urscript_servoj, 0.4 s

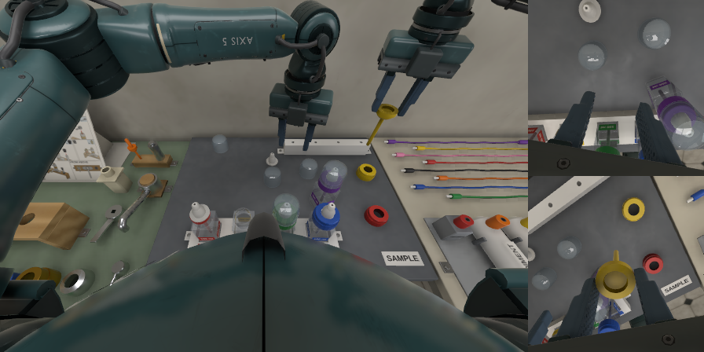R joints 114 52 -97 99 -74 100 -113, 454 -258 265, 1 -1 -100, -32 -95 1, 39. L joints 102 2 -94 81 -77 89 -118, 434 -70 187, 0 0 -100, -28 -96 0, 45. Torso joints 360. Base. Head 0 52. Camera 104 0 481, 62 0 -79, 0 -100 0
servoj([1.9899, 0.9065, -1.6880, 1.7295, -1.2933, 1.7437, -1.9808]) # right
rq_move(164) # right
servoj([1.7801, 0.0365, -1.6378, 1.4112, -1.3509, 1.5464, -2.0604]) # left
rq_move(150) # left
set_torso([0.360])
set_base([0.000, 0.000, 0.0000])
set_head([-0.0008, 0.9064])

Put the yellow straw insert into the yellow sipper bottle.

servoj([2.0753, 0.8451, -1.6262, 1.9524, -1.1401, 1.7497, -1.7495]) # right
rq_move(182) # right
servoj([1.6706, 0.0333, -1.7102, 1.1400, -1.4224, 1.4888, -2.1689]) # left
set_head([-0.0027, 0.9052])
